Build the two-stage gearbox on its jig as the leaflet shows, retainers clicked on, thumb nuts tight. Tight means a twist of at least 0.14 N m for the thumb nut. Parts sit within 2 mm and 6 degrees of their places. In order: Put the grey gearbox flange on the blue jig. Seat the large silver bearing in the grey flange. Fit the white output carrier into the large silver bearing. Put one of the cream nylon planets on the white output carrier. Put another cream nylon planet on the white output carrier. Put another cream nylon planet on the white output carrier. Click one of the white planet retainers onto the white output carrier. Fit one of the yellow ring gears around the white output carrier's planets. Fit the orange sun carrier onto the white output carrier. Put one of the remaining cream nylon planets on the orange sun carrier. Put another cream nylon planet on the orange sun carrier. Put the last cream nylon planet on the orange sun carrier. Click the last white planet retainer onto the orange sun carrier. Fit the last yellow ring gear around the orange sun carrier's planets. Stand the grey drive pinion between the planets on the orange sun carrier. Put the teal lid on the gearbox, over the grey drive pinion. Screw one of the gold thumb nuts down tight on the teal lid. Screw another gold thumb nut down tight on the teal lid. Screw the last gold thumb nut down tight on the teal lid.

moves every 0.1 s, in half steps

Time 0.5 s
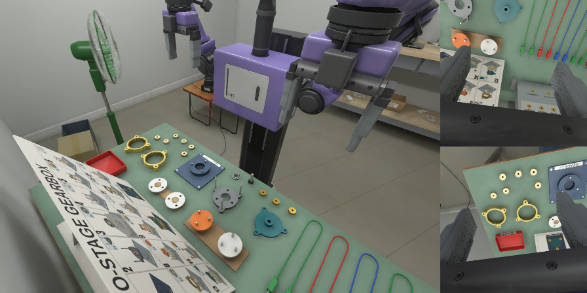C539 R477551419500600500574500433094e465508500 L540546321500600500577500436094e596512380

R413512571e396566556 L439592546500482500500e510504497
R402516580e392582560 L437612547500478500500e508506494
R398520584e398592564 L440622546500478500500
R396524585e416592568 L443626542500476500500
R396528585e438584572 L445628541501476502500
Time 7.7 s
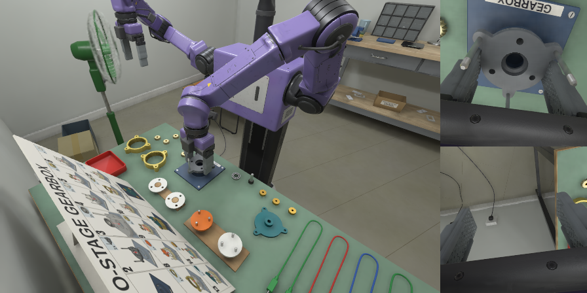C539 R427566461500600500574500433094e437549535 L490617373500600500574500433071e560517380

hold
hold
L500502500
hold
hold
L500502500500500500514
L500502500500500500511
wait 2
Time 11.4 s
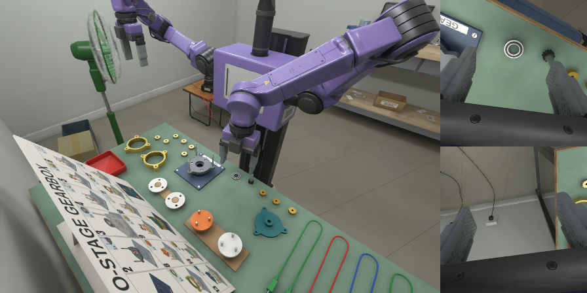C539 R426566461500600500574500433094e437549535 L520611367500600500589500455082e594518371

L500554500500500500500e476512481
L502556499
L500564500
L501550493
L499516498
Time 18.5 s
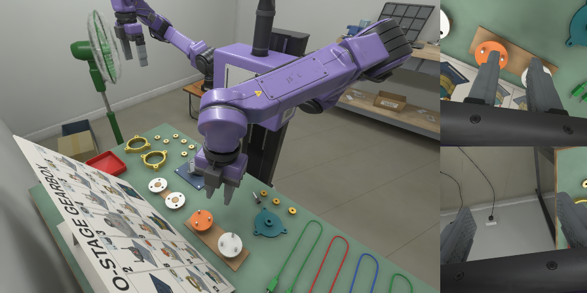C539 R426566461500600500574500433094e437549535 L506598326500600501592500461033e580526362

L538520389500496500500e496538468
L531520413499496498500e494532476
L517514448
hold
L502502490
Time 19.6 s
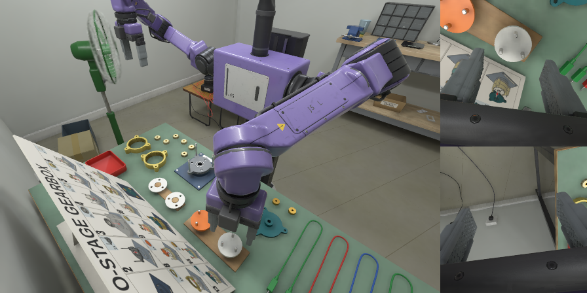C539 R426566461500600500574500433094e437549535 L512601309500600500593500463066e579532357

hold
L500504500
L500522500
L498542501
L500556500
L500556500
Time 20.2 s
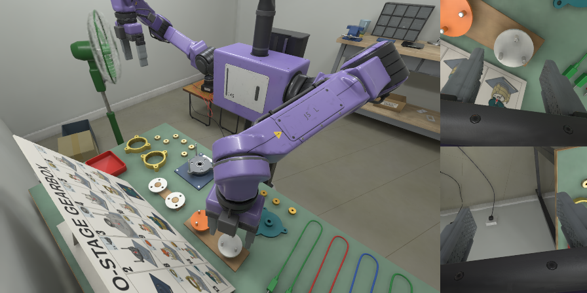C539 R426566461500600500574500433094e437549535 L512606309500600500593500463066e579533356

L500552500
L501546502
L501538502
L500528500
L500518500
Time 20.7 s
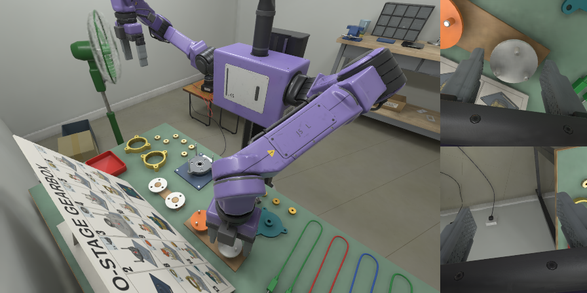C539 R426566461500600500574500433094e437549535 L512615310501600500593500463066e578536354

hold
hold
hold
hold
L500498500498500501460
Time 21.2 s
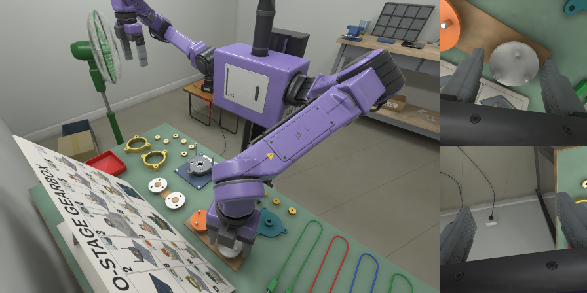C539 R426566461500600500574500433094e437549535 L512616310500600500593500463063e578536354

L500498500498500501460
L500500500500500500460
L500500500500500500490
L500500500500500500490
L500500500500500500490
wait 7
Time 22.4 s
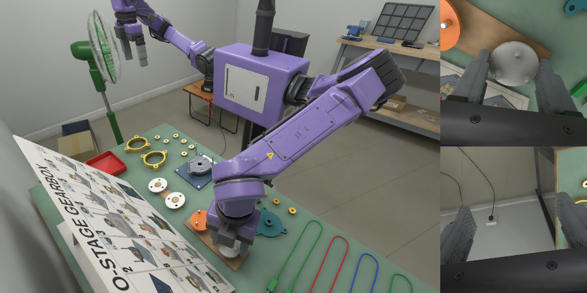C539 R426566461500600500574500433094e437549535 L512616310500600500593500463053e578536354

L500480500e509498500
L500458500
L501436502
L499424507500502500500
L491422530500508500500
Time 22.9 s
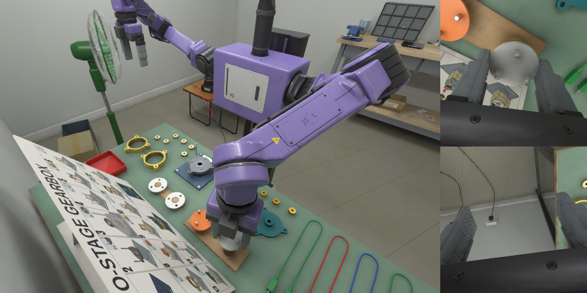C539 R426566461500600500574500433094e437549535 L512607310500600500593500462053e579534355

L481428558500512500500
L470438589500516500500e510462531
L463448613500518500500e506460533
L459460626502520499500e503462535
L457470632502520499500e494462535
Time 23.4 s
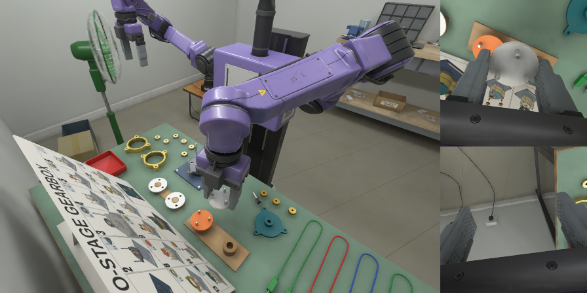C539 R426566461500600500574500433094e437549535 L505596329500600499588500452053e581526362

L456478635502520499500e489466535
L455484635502520499500e483468536
L456488637502520499500e478470535
L456494637500520500500e473474535
L456502635501518502500
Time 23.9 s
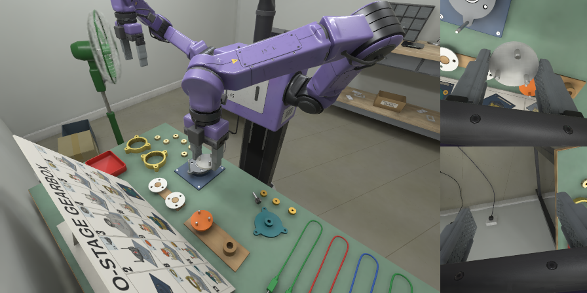C539 R426566461500600500574500433094e437549535 L496593355500600499581499441053e578519369

L459508626501518502500
L465512607503516501500
L474516582502512499500
L484512551502508499500
hold
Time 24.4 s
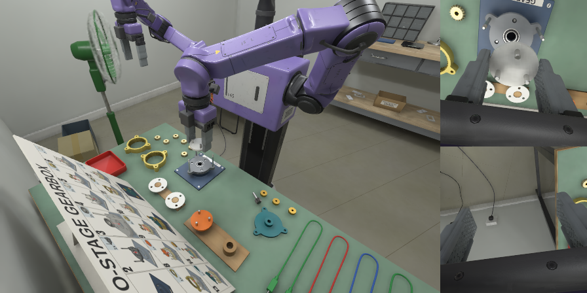C539 R426566461500600500574500433094e437549535 L491595373500600500575500434053e571516374

hold
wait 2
L500500500
L500506500
L500532500
L500562500e486516482
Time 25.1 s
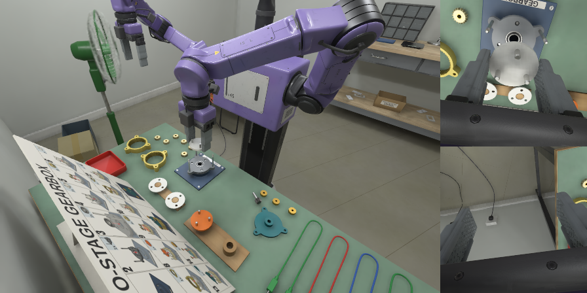C539 R426566461500600500574500433094e437549535 L490597374500600500575500433053e571517374

L500580500
L501580502
L500562500
L501544502
L500530500
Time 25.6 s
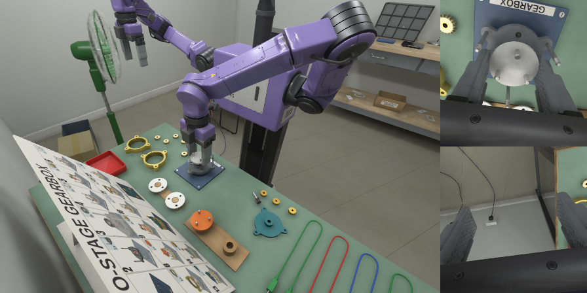C539 R426566461500600500574500433094e437549535 L490610374500600500575500433053e566520371

L502528499
L502528499
L500526500
L501518502
hold
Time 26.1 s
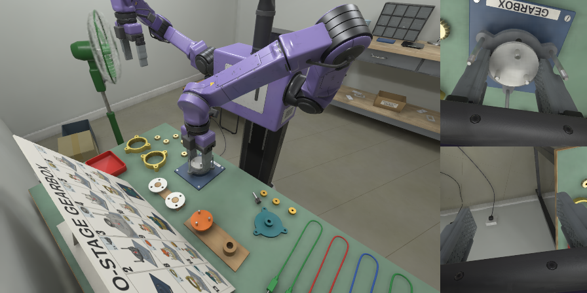C539 R426566461500600500574500433094e437549535 L490615374500600500575500433053e565521371

hold
hold
hold
L500502500500500500514
L500502500500500500507
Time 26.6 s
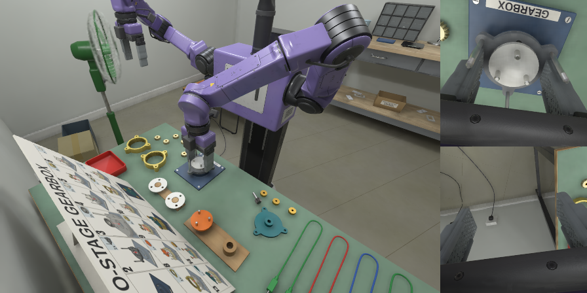C539 R426566461500600500574500433094e437549535 L491616374500600500575500433067e564521371

hold
hold
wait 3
L500482500
L500462500e516492500
L500428500e527484508
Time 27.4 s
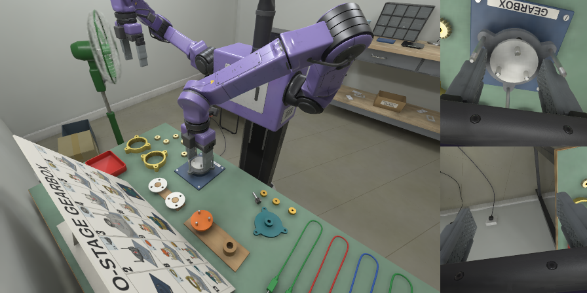C539 R426566461500600500574500433094e437549535 L490613374500600500575500433060e565521371

L499404503500498500500e533478514
L492388511500494500500e526472527
L481388524500490500500
L468408542500488500500
L456438558500488500500
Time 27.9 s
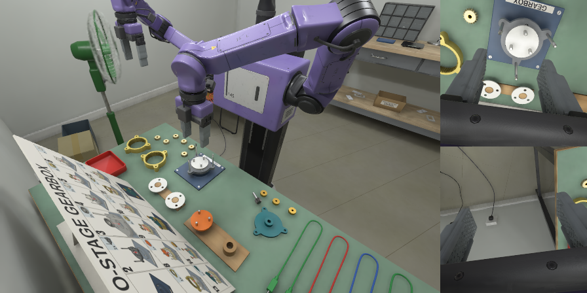C539 R426566461500600500574500433094e437549535 L487593378500600500578500437060e569516376

L448482569500488500500
L446522572500486500500
L451562565500486500500e433512527
L460586556500486500500e434520517
L472588537501488502500
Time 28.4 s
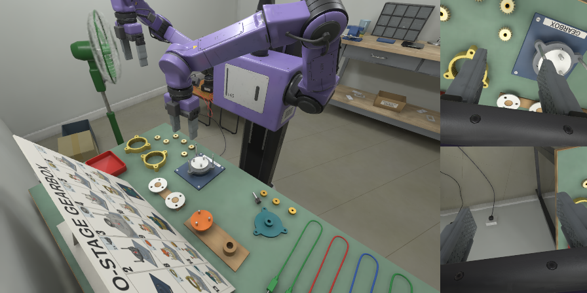C539 R426566461500600500574500433094e437549535 L478600391500600499583499445060e558516384

L483574523501490502500
L492548511
hold
L499510503
hold
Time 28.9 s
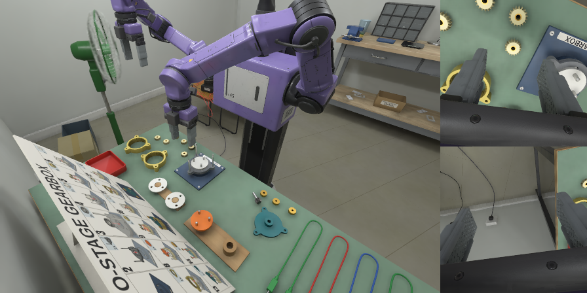C539 R426566461500600500574500433094e437549535 L476608393500600500585500448060e552518385

hold
hold
L500522500500498500479
L500542500
L502558499
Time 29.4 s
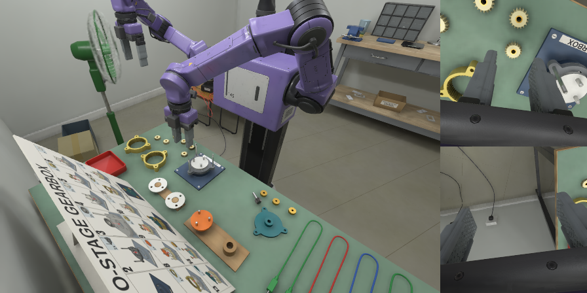C539 R426566461500600500574500433094e437549535 L476611393500600500586500448039e551518385

L500558500500498500500
L500554500
L500546500
L503538501
L502528499
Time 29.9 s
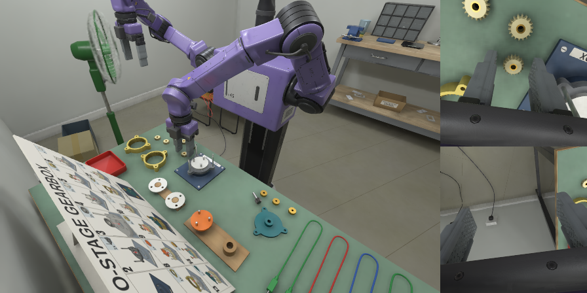C539 R426566461500600500574500433094e437549535 L476621393500600500586500449039e547521384

hold
L500508500
hold
hold
hold
L500500500500500500461
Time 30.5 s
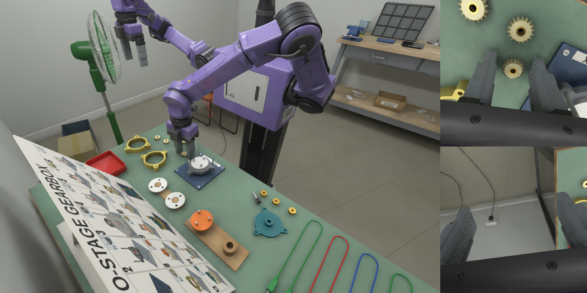C539 R426566461500600500574500433094e437549535 L476623393500600500586500449039e546522385

hold
hold
hold
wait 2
L500478500e511496494
L500456500
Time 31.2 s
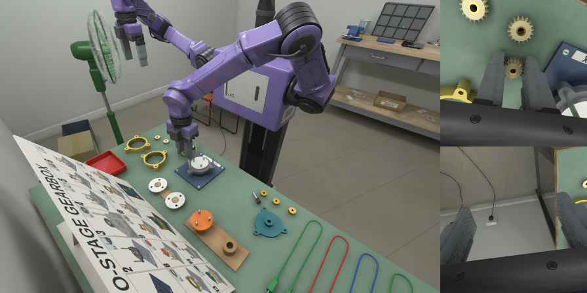C539 R426566461500600500574500433094e437549535 L476622393500600500586500449023e546522384

L500420500
L502398499
L502392499
L507402496502504499500
L525424480502510499500e550482487
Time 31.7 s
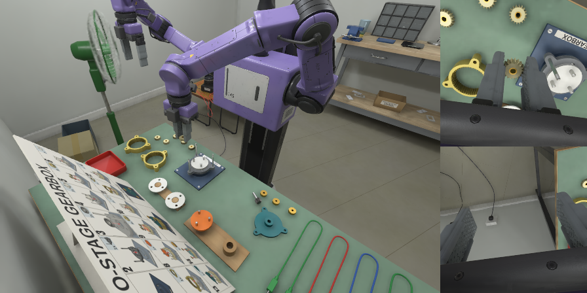C539 R426566461500600500574500433094e437549535 L477603393500600500586500448023e554517386

L549442460502516499500e565486470
L574466440499522498500e582490454
L591486429499524498500
L585506434499524498500
L566520449499520498500
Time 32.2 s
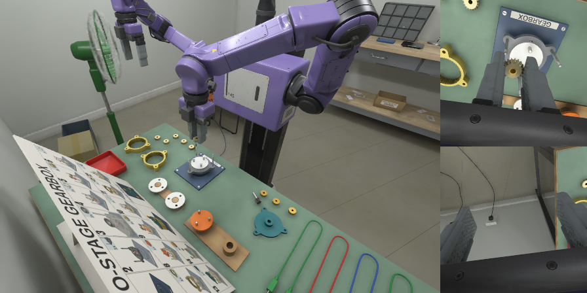C539 R426566461500600500574500433094e437549535 L489598382499600500578501438023e569515378

L539520468
hold
L508504494500502500500
hold
hold
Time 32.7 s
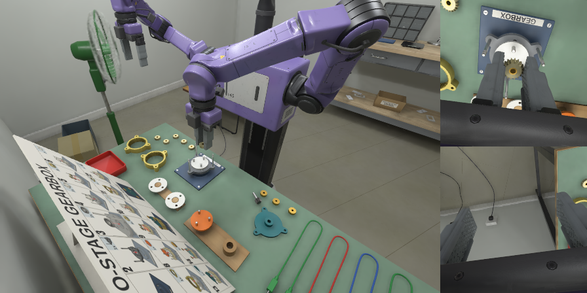C539 R426566461500600500574500433094e437549535 L494600378500600500575500433023e573515375

hold
L500522500
L500542500
L502556499
L502554499e484516486
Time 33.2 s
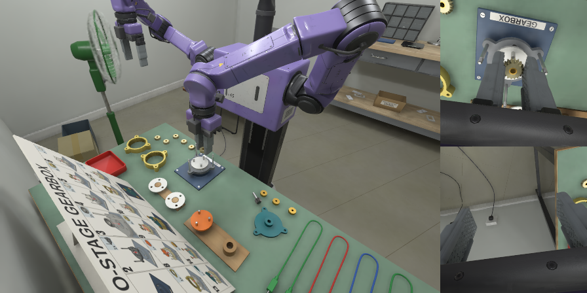C539 R426566461500600500574500433094e437549535 L494606378500600500575500433023e571516374

L502544499
L500534500
L500528500
L500528500
L500522500
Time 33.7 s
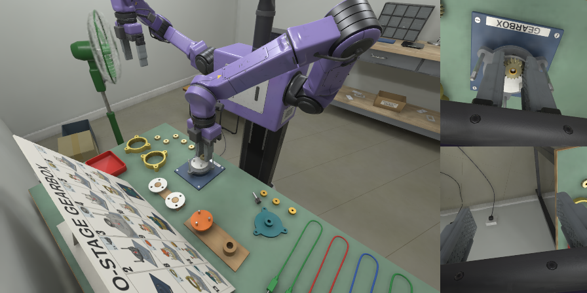C539 R426566461500600500574500433094e437549535 L494612378500600500575500433023e569519372

hold
hold
hold
L501500502500500500515
L500500500500500500507
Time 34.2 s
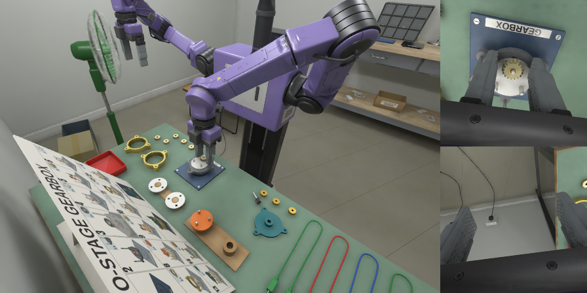C539 R426566461500600500574500433094e437549535 L494614378500600500575500433037e568519372

L500500500
hold
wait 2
L500480500
L500458500
L500436500500502500500
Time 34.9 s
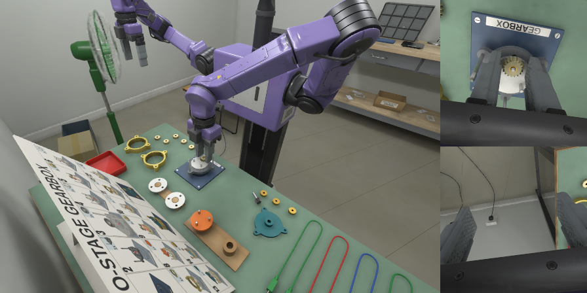C539 R426566461500600500574500433094e437549535 L494613378500600500575500433030e569518373

L501428502500508500500e526488506
L497432506500520500500e521494500
L491442514500534500500
L485460524500544500500
L479476534500550500500
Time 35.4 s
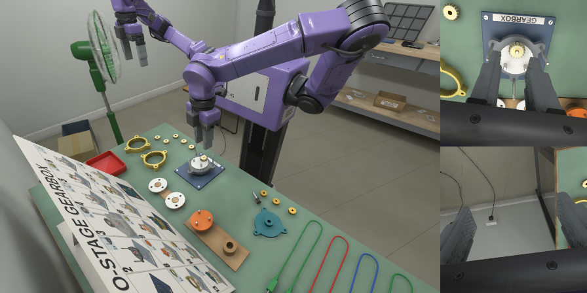C539 R426566461500600500574500433094e437549535 L493599380499600500564500423030e573517373

L476490540499550498500
L475500543499552498500
L473506544500552500500e468516490
L473512544502552499500e467520488
L475516543502550499500e466522487
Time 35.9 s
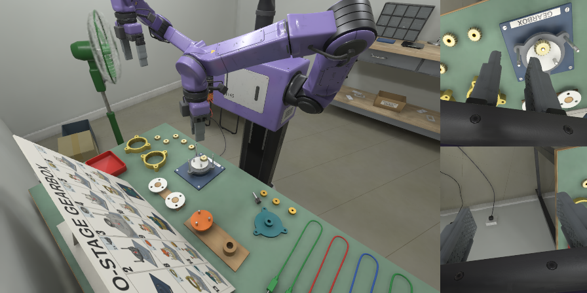C539 R426566461500600500574500433094e437549535 L488599388500600500533500406030e567519372

L474518541500550500500
L476520540500550500500
L476522540501550502500
L476524540501552502500
L478528539501550502500
